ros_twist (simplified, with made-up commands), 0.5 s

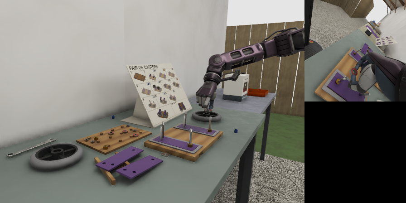R 454 -214 103, 0 0 -100, 0 100 0, 8, tips 15 24 90, 15 53 91, 6 38 54, -8 35 48, -18 35 44. Base. Camera 186 544 307, 56 -80 -21, -82 -57 1

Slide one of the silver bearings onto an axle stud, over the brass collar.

twist: {linear: {x: -0.007, y: -0.013, z: 0.001}, angular: {x: 0.00, y: 0.00, z: 0.00}}
gripper: {position: 0.000}
thumb: {thumb_x: 0.000, thumb_y: 0.000, thumb_z: 0.000}
index: {index_x: 0.000, index_y: 0.000, index_z: 0.000}
middle: {middle_x: 0.000, middle_y: 0.000, middle_z: 0.000}
ring: {ring_x: 0.000, ring_y: 0.000, ring_z: 0.000}
little: {little_x: 0.000, little_y: 0.000, little_z: 0.000}
cmd_vel: {linear: {x: 0.000, y: 0.000}, angular: {z: 0.000}}
